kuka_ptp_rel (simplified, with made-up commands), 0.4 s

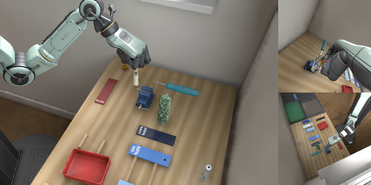R joints -14 16 114 -26 -96 31, 632 58 191, 6 -3 -100, 88 -47 7, 1, tips 20 41 129, 25 68 131, 8 54 76, -13 51 67. Torso joints 689. Base. Camera 611 -632 859, 3 64 -76, 100 -6 -1

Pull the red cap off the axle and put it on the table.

PTP_REL {A1 0.00, A2 0.39, A3 0.42, A4 -0.04, A5 -0.70, A6 -0.35}
GRIP(0.0)
SET_thumb({thumb_x -1.8, thumb_y -15.2, thumb_z 12.0})
SET_index({index_x -2.8, index_y 14.2, index_z 13.3})
SET_middle({middle_x 0.0, middle_y 1.0, middle_z -2.2})
SET_ring({ring_x 0.0, ring_y 0.8, ring_z -2.3})
